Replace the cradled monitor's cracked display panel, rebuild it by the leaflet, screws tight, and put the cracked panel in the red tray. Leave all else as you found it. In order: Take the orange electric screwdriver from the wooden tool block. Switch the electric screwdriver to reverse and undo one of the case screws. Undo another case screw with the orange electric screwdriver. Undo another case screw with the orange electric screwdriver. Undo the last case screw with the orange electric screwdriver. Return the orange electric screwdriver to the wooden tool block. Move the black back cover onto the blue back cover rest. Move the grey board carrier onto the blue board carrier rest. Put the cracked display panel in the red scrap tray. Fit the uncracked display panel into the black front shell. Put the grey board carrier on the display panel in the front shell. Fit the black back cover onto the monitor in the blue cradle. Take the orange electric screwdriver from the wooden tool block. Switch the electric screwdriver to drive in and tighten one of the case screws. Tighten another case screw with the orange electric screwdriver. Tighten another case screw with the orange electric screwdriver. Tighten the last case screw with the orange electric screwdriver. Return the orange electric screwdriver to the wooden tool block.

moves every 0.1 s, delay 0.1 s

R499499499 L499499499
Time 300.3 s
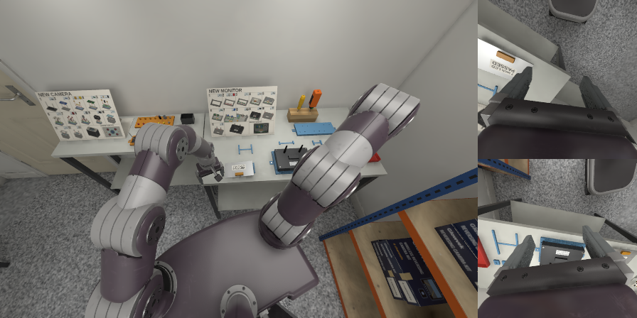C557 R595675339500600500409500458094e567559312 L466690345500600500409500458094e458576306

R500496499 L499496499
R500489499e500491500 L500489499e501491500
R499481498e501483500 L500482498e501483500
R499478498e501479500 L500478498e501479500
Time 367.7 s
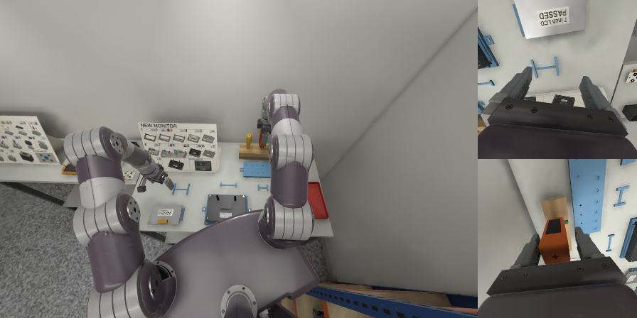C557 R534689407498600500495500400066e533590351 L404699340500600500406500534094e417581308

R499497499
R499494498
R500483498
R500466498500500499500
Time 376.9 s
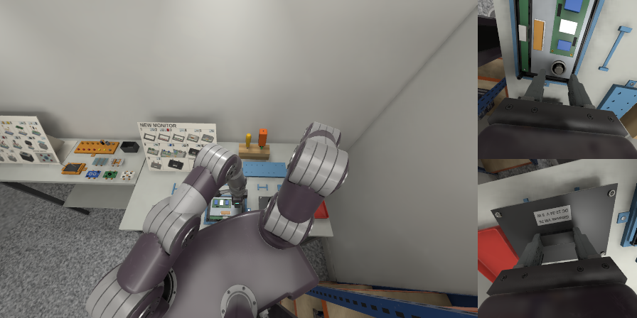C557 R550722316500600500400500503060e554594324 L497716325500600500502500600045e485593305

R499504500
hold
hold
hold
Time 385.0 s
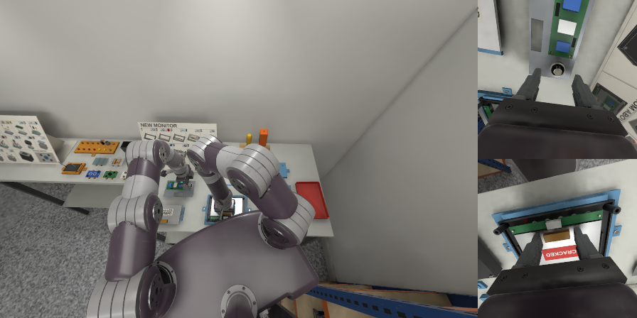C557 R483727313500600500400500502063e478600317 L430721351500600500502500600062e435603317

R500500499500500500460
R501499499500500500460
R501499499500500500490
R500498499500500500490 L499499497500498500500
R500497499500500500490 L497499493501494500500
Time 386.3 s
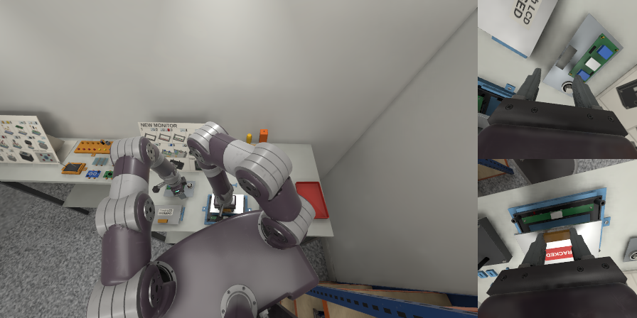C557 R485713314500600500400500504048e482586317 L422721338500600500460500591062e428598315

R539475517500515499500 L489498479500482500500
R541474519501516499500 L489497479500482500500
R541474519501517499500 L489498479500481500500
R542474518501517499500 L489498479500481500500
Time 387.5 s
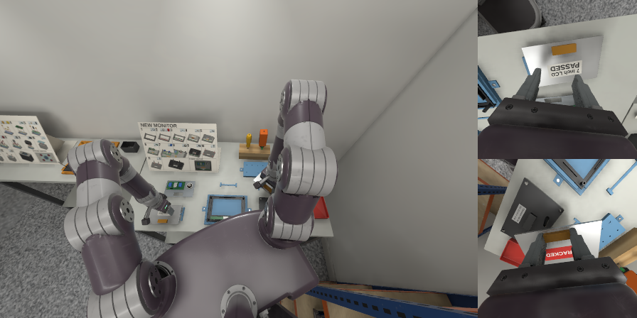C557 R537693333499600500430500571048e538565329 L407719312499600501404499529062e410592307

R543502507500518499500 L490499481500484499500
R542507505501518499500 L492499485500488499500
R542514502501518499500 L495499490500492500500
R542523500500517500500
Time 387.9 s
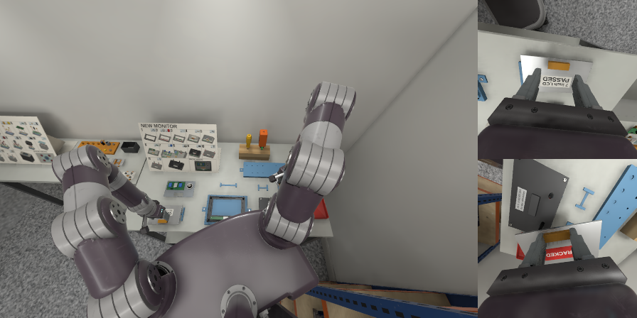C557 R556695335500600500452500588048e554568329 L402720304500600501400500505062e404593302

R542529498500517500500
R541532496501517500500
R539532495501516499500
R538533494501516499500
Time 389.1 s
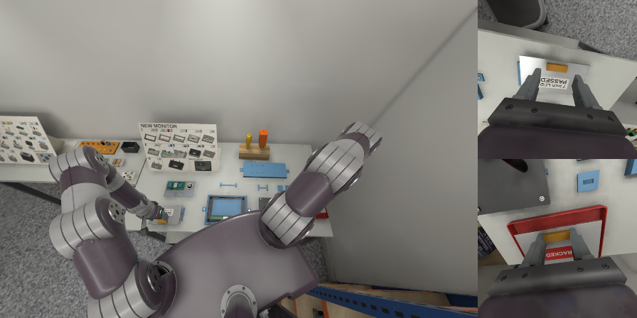C557 R590722333500600500499500600048e582595324 L402719304500600500400500502062e403593302

R499503498
R498507497
R499512498
R500515498
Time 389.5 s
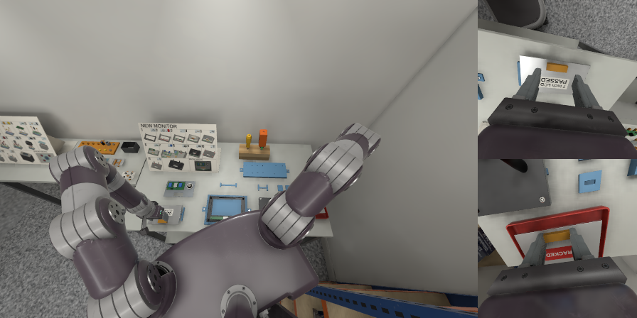C557 R590724332500600500499500600048e582597325 L402719304500600500400500503062e403592302

R500514498
R499510499
R499506499
R499502498
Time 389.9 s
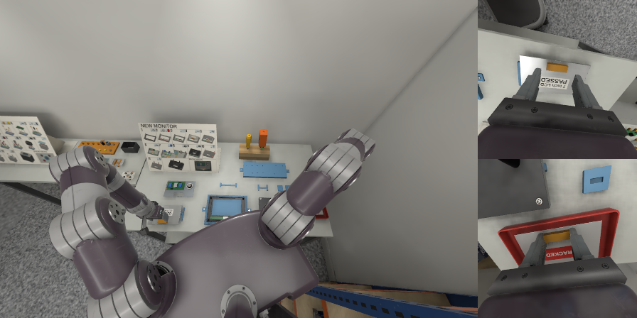C557 R590730332500600500499500600048e583603325 L402719304500600500400500502062e403592302

R499500498
hold
hold
R499500499500500501515 L500505500501499496500
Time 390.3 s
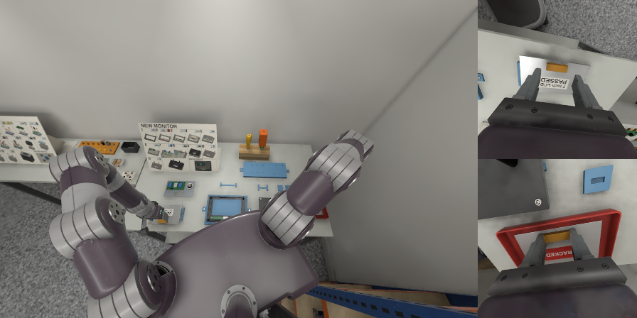C557 R590731332500600500499500600048e583604325 L402719304500600500400500502062e403593302

L500511499500499493500
L500519496499500494500
L501525497500500496500
R500497499 L501519499
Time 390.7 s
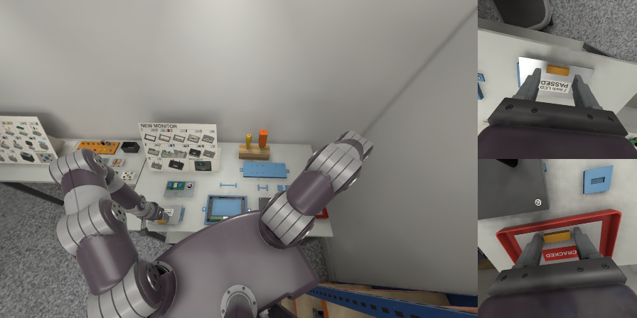C557 R590731332499600500499500600062e582605325 L402724303506600500400506502062e399598303

R500494499 L500508500
R500485499
R500478499500500499500 L500500499
R500478499
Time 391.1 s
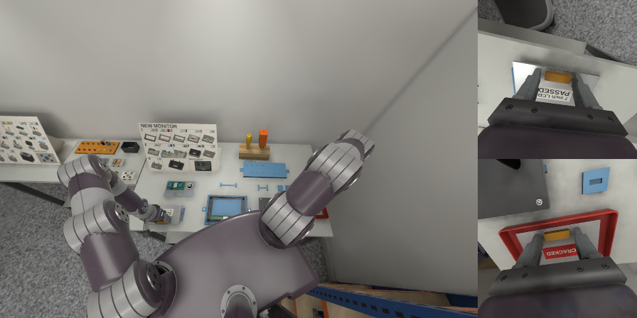C557 R589728332499600500499500600063e582602324 L402730303508600500400508502062e398603303

R500482499e497484498
R500490499e496492497
R500496499
R499499499500500500500
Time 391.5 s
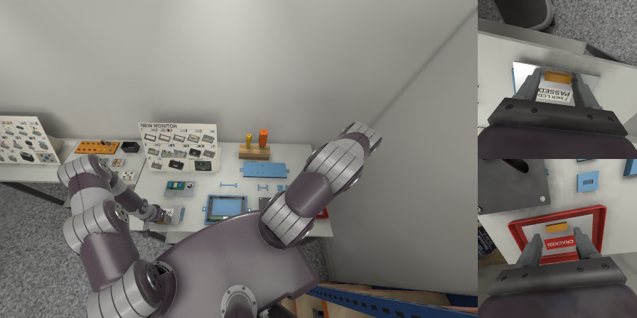C557 R590720333500600500499500600063e581594324 L402729303508600500400508502062e398603303

hold
hold
hold
hold
L499500499
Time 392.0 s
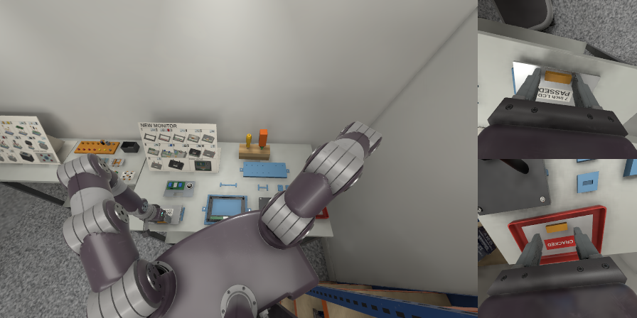C557 R590720333500600500499500600063e581594324 L402729303508600500400508502062e398602303

R500498498
hold
L499500499
hold
hold
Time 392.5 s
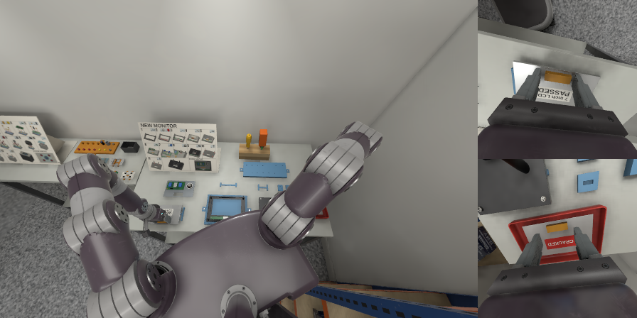C557 R590720332500600500499500600063e581594323 L402729303508600500400508502062e398603303

R499499499500500500514 L499499499500500499460
L499499499500500499460
L499500499500500500460
L500500499500500500490
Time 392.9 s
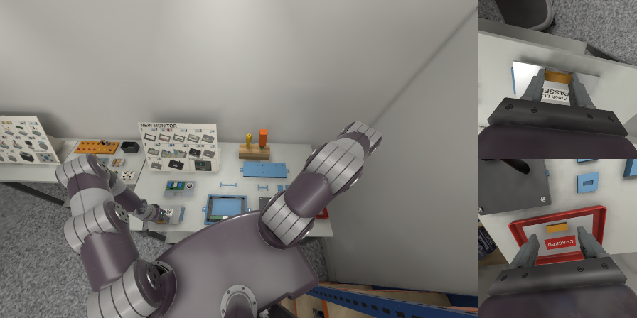C557 R590720332500600500499500600077e581594324 L402729303509600500400509502048e397602303

R498498498500498500500 L500499499500500500490
R492494497500495500500e493495497 L500497499500500500490e500500501
R486490495501490500500 L499493499500500502500
R479486493501485500500 L498486499500500505500
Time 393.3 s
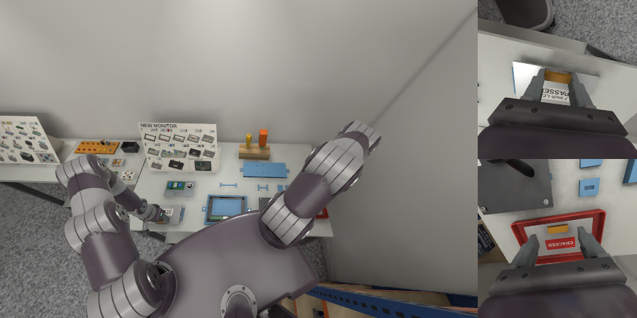C557 R587719332500600500493500600077e579593323 L402729303508600500400508502047e397602303

R476484491500482500500 L498483499500500506500
R476483492500482500500 L501485498500500505500
R475484492500482500500 L509488499500500504500
R474484492500482500500 L521491502
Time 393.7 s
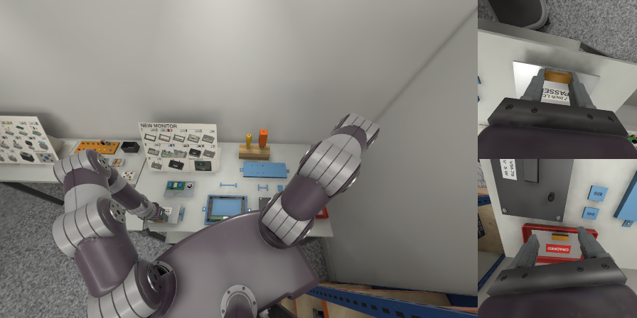C557 R577712329501600501467500595077e573586323 L402723304501600500400501502047e402596303

R475484492499482501500 L534493505
R476484492499482501500 L544493507
R477486492500481500500 L550492507
R480488492500481500500 L552492507
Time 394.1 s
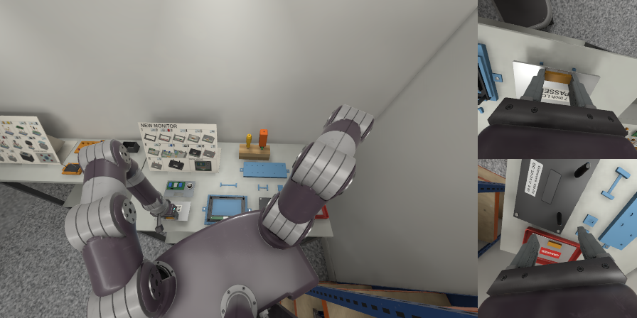C557 R568706326500600500446500584077e566579323 L416720306499600500400499502047e416593308

R482492491500482501500 L551494507
R485496491500482501500 L551496506
R488499492500482500500 L552497504
R489501492500482500500 L552498504
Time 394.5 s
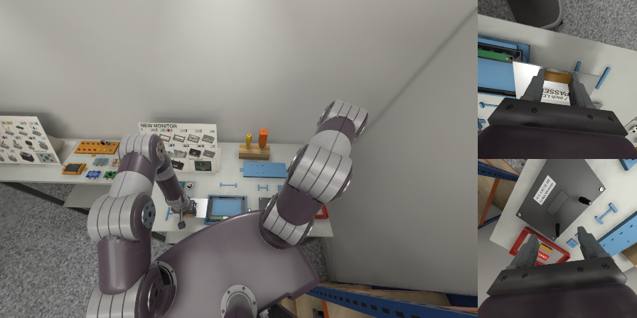C557 R559703323500600500422500563077e560575322 L440718310499600500400499502047e439591313

R490502492500482501500 L552499505
R491503491500482501500 L552500504
R491503491500482500500 L552499504
R491503491500482500500 L552499504
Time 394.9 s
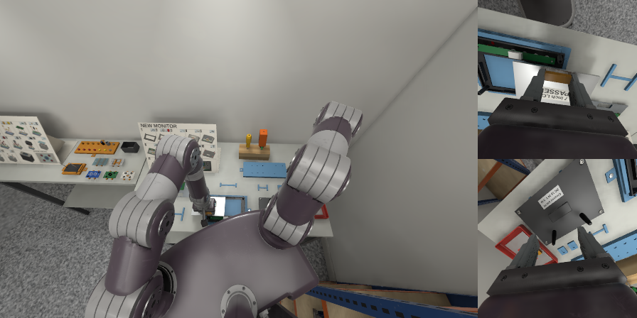C557 R555704320500600500408500539077e558577323 L463718312499600500400499502047e461591311

R492504492500482500500 L545499504
R492504492500482500500e483503476 L535499504e529500495
R492503493501484500500e479502468 L522499503501500500500e519500499
R493501493501488500500 L508499500e508501499
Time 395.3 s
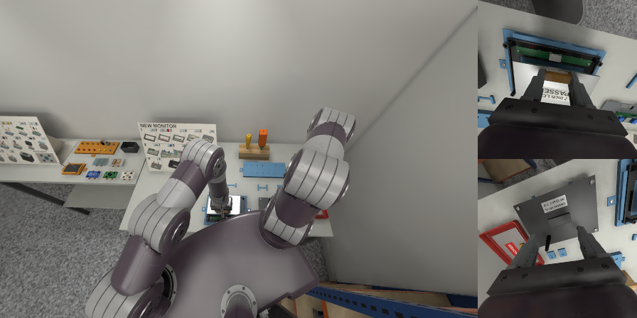C557 R552706317500600500401500516077e553579320 L479718313499600500400499501047e476591306

R496500495500493500500 Le502500499
hold
R500500500500499500500
L500499500
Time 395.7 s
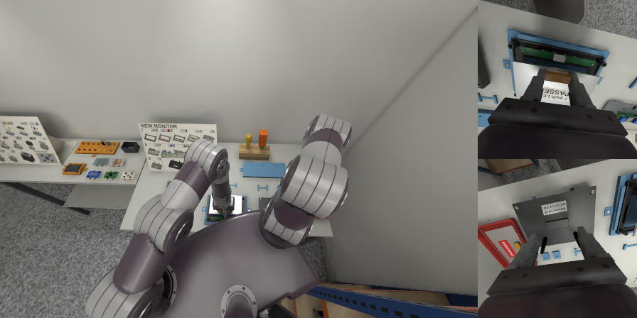C557 R551707316500600500400500503077e551580316 L482718314500600500400500502047e479592307

hold
hold
hold
R499499499 L499500497
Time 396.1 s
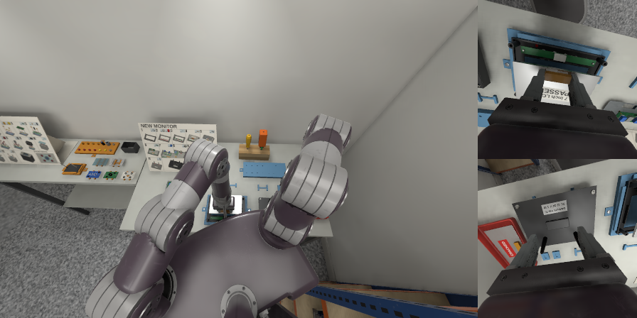C557 R550707316500600501400500503077e551580316 L482718314499600500400499502047e479592307

L500501496
L500502494
L499502493
L499501494499500500500
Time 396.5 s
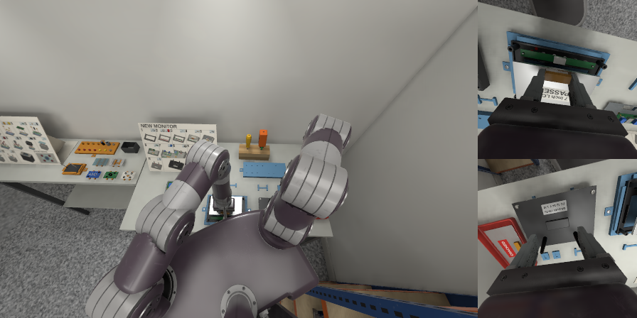C557 R550707316500600500400500503077e551580316 L482719312499600500400499502047e480592307

L499503496
L499504498
L499504499
L500504500501500499500
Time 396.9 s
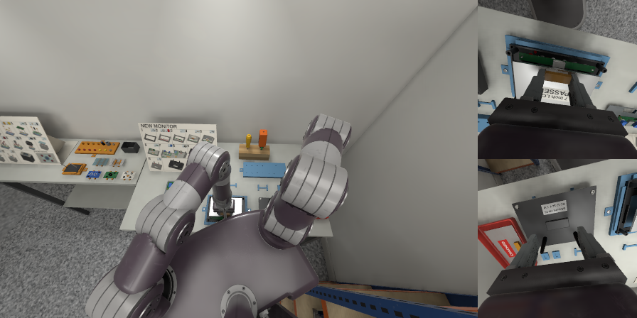C557 R550707316500600500400500503077e551580316 L482721311499600499400499502047e480594307

L500503502502500498500
L500502504503500498500
L500502504504500498500
L500503503505500498500
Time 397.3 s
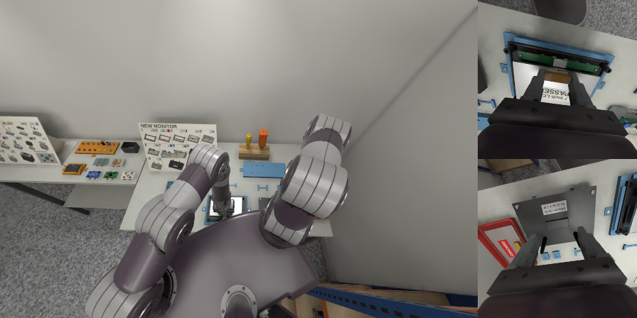C557 R550707316500600500400500503077e551580316 L482723313501600502400501502047e480596307

L500504501504500498500
L500504500
L500504500
L499504499
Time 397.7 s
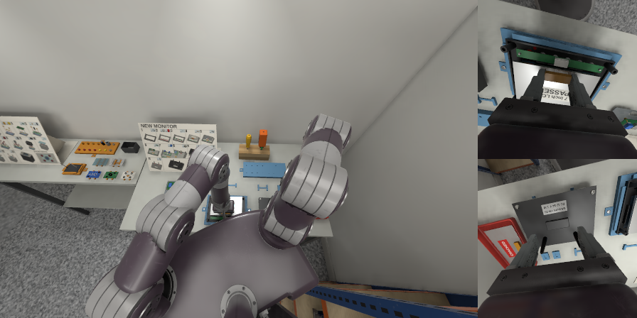C557 R550707316500600500400500503077e551580316 L482725314503600506400503502047e480598307

L498502498
L497500497
L498499496
L498500496
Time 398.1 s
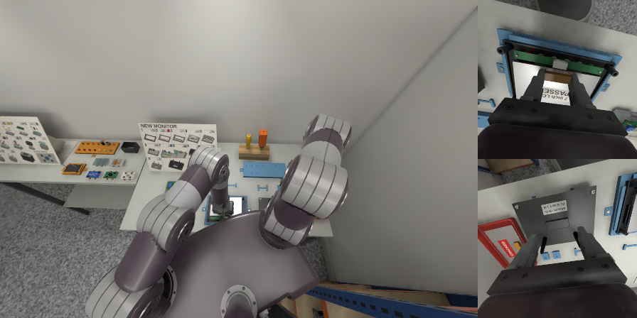C557 R550707316500600500400500503077e551580316 L482726313503600506400503502047e479599308

L498501497498500501500
L499503498496499502500
L499504498495499503500
L499503498496500503500
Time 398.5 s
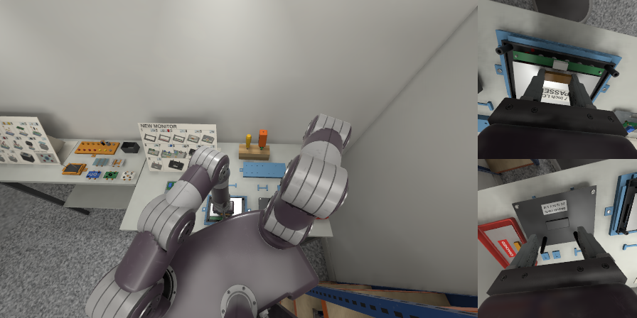C557 R550707316500600500400500503077e551580316 L482727313501600503400501502047e479600308

L500502499
L500501499499500500500
hold
hold
